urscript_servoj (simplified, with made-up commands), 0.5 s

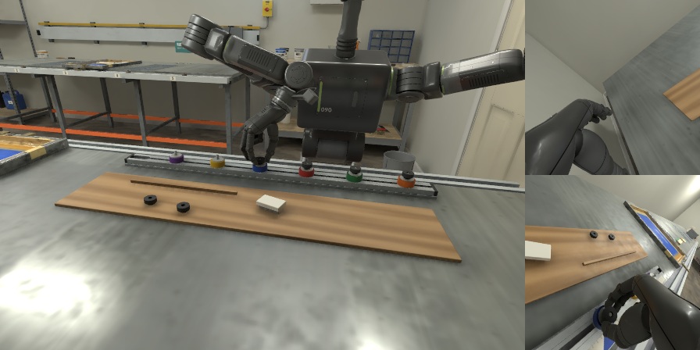R joints 133 35 -115 121 -97 101 -40, 472 -198 45, 1 0 -100, 50 -86 0, 19, tips 14 30 124, 23 64 125, 6 64 125, -10 40 59, -21 40 53. L joints 137 60 -71 85 87 -105 24, 504 383 332, 0 0 -100, -100 0 0, 96, tips 15 12 123, 21 -106 124, 4 -106 125, -13 -107 122, -28 -104 102. Torso joints 133. Base. Camera 1186 -51 337, -89 -17 -42, -20 98 2
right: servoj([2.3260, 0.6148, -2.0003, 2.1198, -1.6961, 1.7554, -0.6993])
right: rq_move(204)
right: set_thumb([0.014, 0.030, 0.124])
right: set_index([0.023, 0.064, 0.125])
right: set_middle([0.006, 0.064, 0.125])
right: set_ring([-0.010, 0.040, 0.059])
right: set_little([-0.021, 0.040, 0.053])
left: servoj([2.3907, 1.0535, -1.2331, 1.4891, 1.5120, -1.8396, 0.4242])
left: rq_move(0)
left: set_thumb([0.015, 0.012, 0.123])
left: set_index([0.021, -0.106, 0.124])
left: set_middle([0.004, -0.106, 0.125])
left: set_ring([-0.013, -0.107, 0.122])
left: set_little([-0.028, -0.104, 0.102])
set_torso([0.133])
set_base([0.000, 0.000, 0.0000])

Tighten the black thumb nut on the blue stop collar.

right: servoj([2.3242, 0.4246, -2.1218, 1.6901, -1.1198, 1.8684, 0.0142])
right: rq_move(243)
right: set_thumb([0.017, 0.043, 0.120])
right: set_index([0.023, 0.058, 0.124])
right: set_middle([0.006, 0.057, 0.122])
right: set_ring([-0.010, 0.042, 0.056])
right: set_little([-0.022, 0.042, 0.050])
left: servoj([2.3949, 1.0521, -1.2313, 1.4885, 1.5129, -1.8434, 0.4252])
set_base([0.000, 0.000, 0.0005])
